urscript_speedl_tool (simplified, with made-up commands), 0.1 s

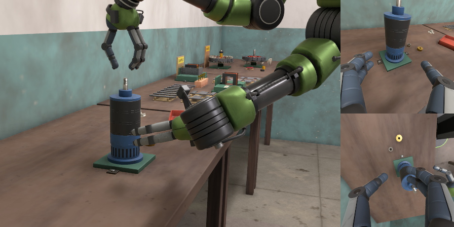R -116 115 1067, 5 100 -2, 90 -5 -44, 40, tips 0 -29 146, 12 28 146, -12 28 147. L -19 251 893, -63 34 70, 75 0 67, 105, tips 0 62 146, 12 -60 147, -12 -60 147. Base. Camera 357, 1 23 97, 100 -2 0

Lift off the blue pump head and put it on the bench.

right: speedl(in_tool([-0.163, 0.110, -0.003, 0.05, -0.03, 0.22]), a=5)
right: rq_move(174)
right: set_thumb([0.000, 0.000, 0.000])
right: set_index([0.000, 0.000, 0.000])
right: set_middle([0.000, 0.000, 0.000])
left: speedl(in_tool([0.000, 0.000, 0.000, 0.00, 0.00, 0.00]), a=5)
left: rq_move(43)
left: set_thumb([0.000, 0.000, 0.000])
left: set_index([0.000, 0.000, 0.000])
left: set_middle([0.000, 0.000, 0.000])
set_base([0.000, 0.000, 0.00])
